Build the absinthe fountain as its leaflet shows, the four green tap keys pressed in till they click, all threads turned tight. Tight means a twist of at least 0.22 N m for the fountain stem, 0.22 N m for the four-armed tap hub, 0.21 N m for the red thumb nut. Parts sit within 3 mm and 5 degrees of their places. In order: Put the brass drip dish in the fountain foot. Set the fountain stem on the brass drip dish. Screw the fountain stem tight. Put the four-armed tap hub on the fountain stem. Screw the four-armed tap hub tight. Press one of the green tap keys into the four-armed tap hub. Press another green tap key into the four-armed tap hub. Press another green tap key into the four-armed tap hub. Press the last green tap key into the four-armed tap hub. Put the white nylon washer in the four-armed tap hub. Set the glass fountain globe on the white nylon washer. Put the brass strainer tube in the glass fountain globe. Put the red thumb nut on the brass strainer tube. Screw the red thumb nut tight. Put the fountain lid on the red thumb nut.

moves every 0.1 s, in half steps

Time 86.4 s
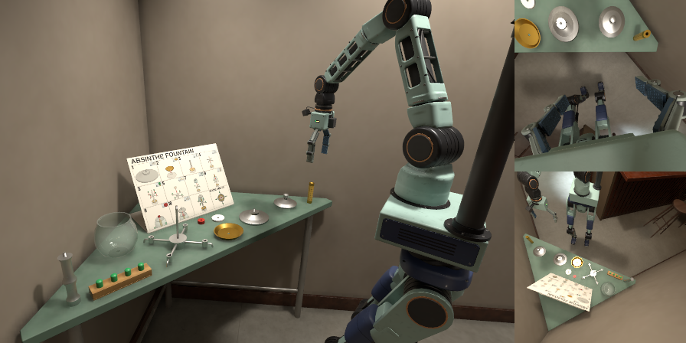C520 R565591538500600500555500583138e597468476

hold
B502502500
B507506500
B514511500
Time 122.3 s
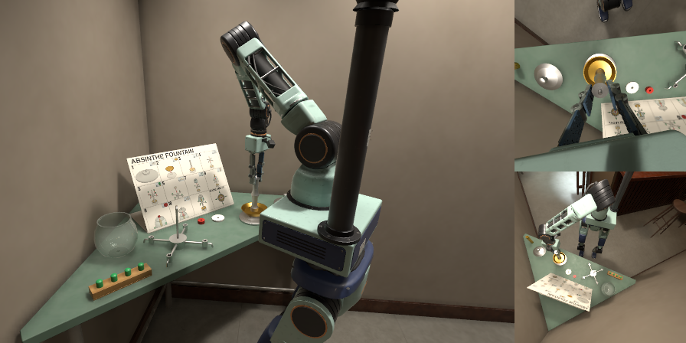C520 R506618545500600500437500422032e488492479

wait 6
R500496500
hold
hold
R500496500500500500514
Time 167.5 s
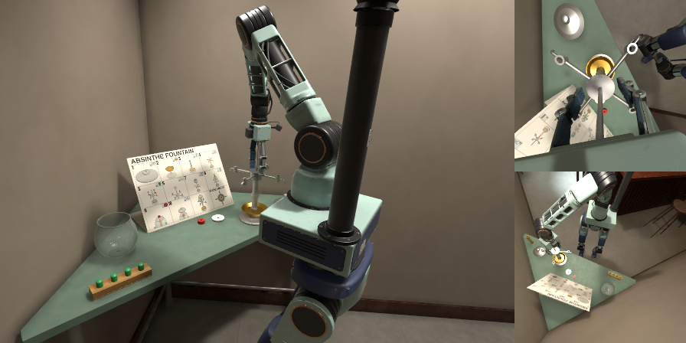C520 R506606545500600500550500414076e498482476

R500500500500392500500
R500498500500392500500
R500500500500392500500
R500500500500392500500e526492509
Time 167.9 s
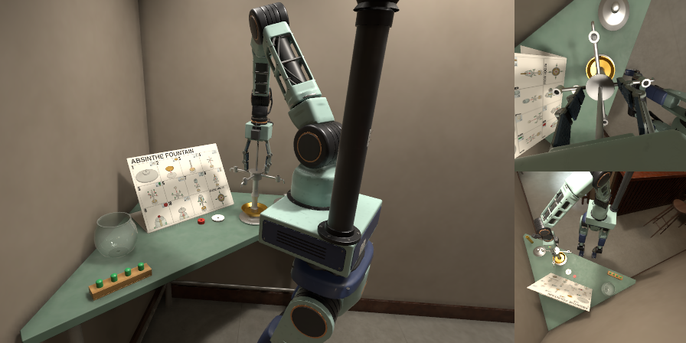C520 R506606545500600500597500477076e507479478

R500500500500392498500
R500500500500390498500
R500500502500394500500
R502500500500394500500
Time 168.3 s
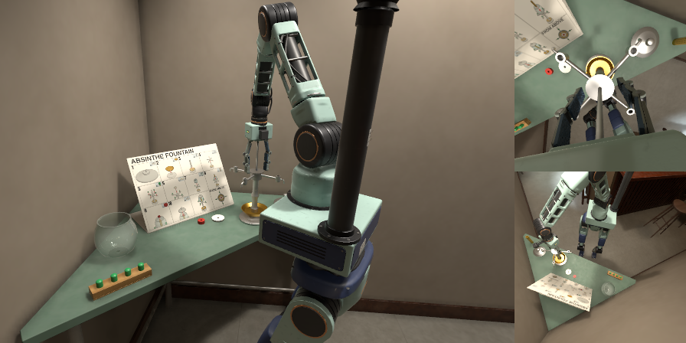C520 R506606545500600500583500556076e512477480

R502500500500392500500
R500500500500394500500
R500500500500390500500
R500500500500392500500
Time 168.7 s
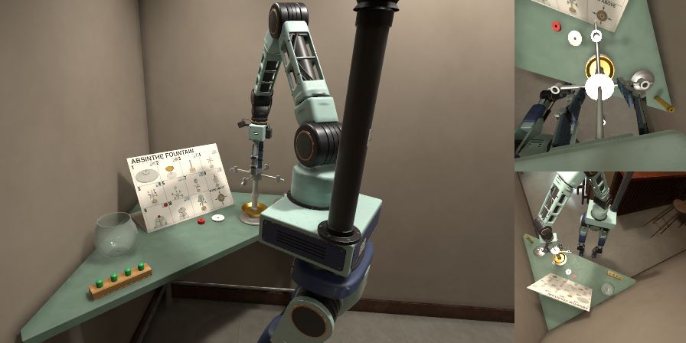C520 R506606545500600500516500599076e520476482

R500500500500392498500
R500500500500390498500
R500500498500390500500
R502500500500394500500
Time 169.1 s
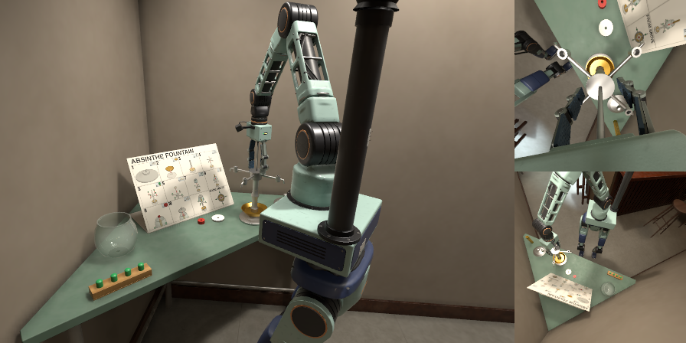C520 R506606545500600500439500579076e526476484

R500500500500392500500
R498500500498416500500
R500500500500458500500
hold
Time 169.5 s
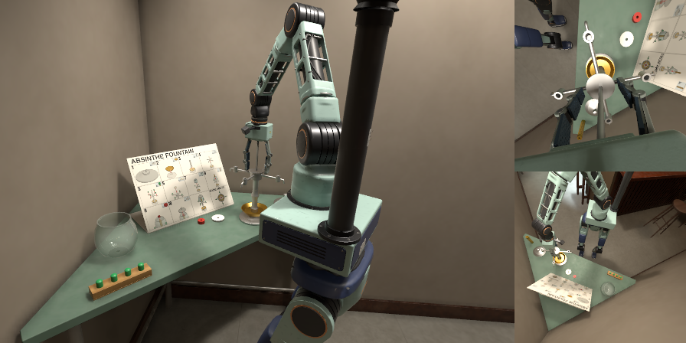C520 R506606545500600500409500541076e531476486

hold
R500500500500502500476
hold
hold
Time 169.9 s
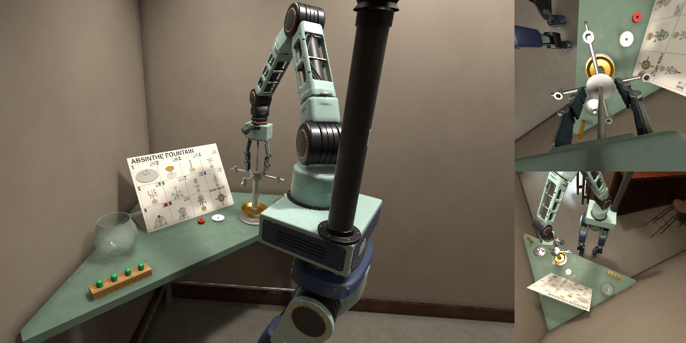C520 R506606545500600500409500542062e531476486

hold
hold
hold
R502500500498524500500
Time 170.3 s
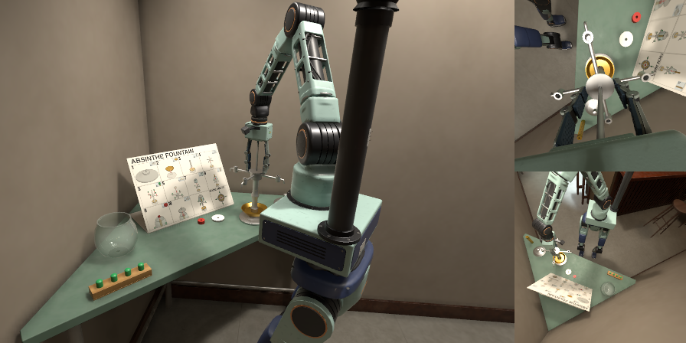C520 R506606545500600500409500542061e531476486

R502500500498568500500
R502500500500598500500
R502500500500606500500
R500500500500608500500
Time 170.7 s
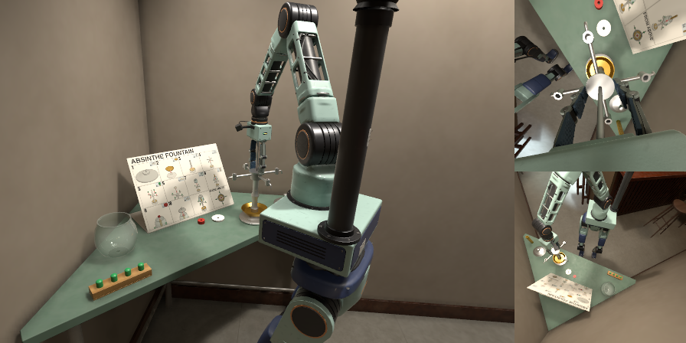C520 R506606545500600500461500592061e527476484

R500500500500608500500e461500489
R500500500500608500500
R500500500500604500500
R500500502500604500500
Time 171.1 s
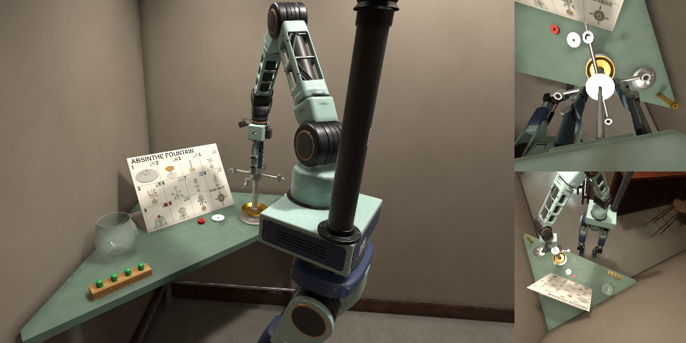C520 R506606545500600500541500591061e519476482

R500500502500606500500
R500500502500606500500
R500500502500606500500
R500500502500606500500
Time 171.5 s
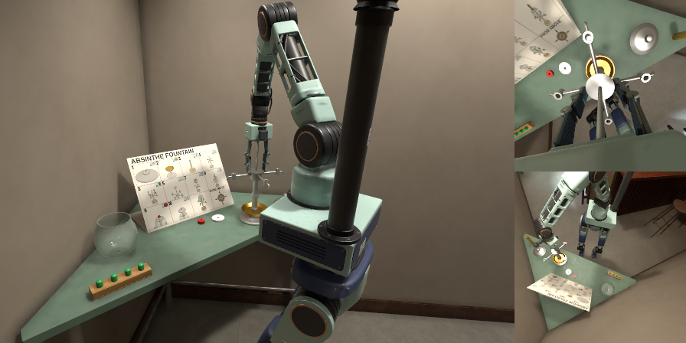C520 R506606545501600500595500532061e512477480

R500500502500606502500
R500500502500606502500
R500500502500606502500
R500500502500608502500
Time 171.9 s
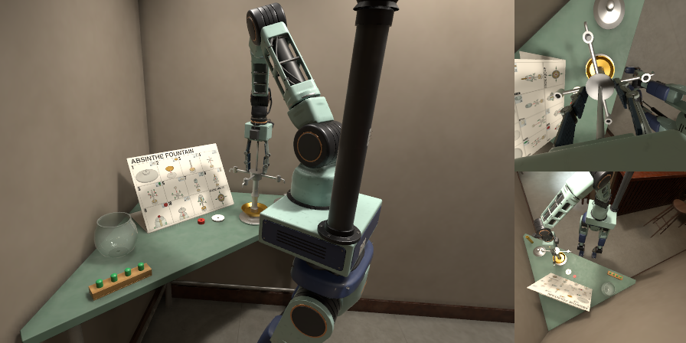C520 R506606545501600499588499453061e505479478

R500500502502604502500e463516488
R502500502502606502500
R502500502502606500500
R502500502502604500500
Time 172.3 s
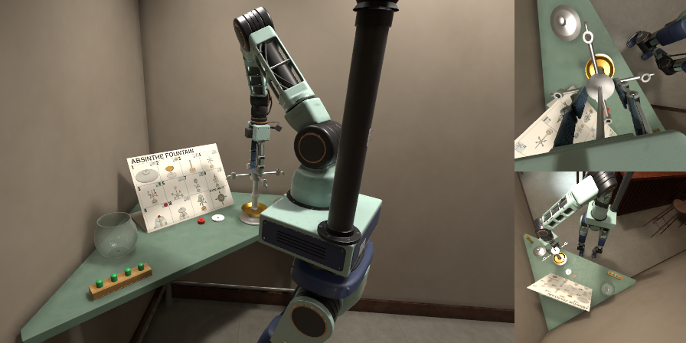C520 R506606545500600499536499407061e497483476

R502500502502606500500
R502500502502608500500
R502500500502608500500
R500500500502584500500
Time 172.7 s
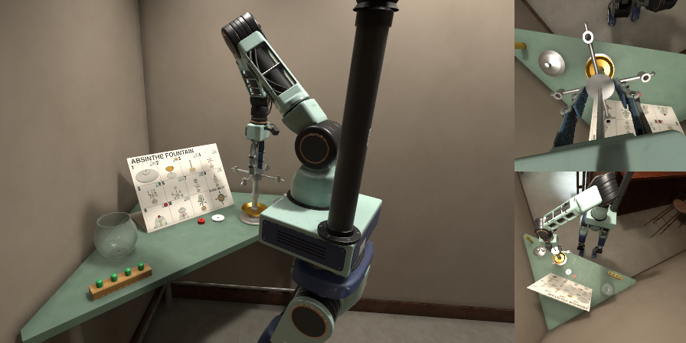C520 R506606545500600499449499414061e490488474

R500500500502538500500
hold
hold
R500500500502500498515
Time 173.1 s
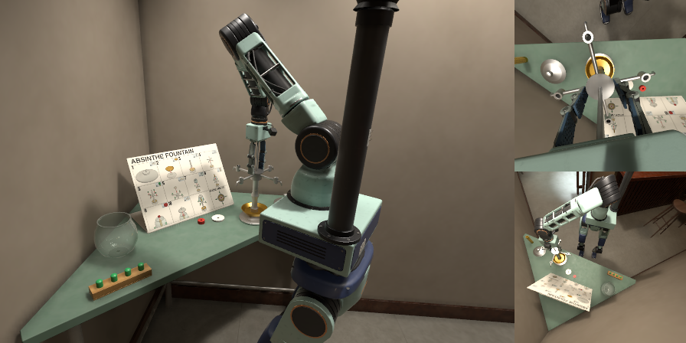C520 R506606545500600500442499419061e488489474

hold
hold
R500500500500500500500
R500500500500492500500
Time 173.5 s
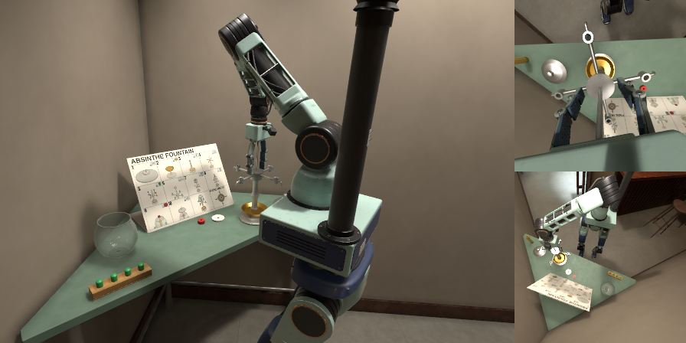C520 R506606545500600500442500419076e488489474

R500500500500454500500
R502500500500414500500
R502500500500394500500e532480508
R500500500500394500500
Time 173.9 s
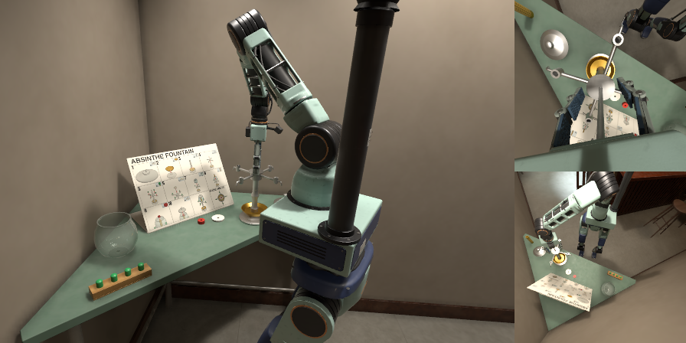C520 R506607545500600500502500400076e493485475

R500500500500392500500
R500498502500390500500
R500500500500392500500
R500500500500392500500
